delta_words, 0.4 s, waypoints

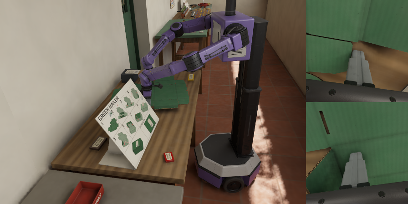R -87 766 1647, 0 100 0, -2 0 -100, 0. L -91 769 1353, 0 100 -1, -2 -1 -100, 0. Base. Camera 781, -4 48 88, 100 8 0

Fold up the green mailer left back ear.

R down 3 away 1 tipaway 0 L left 1 up 12 away 8 tipaway 8 B500500500
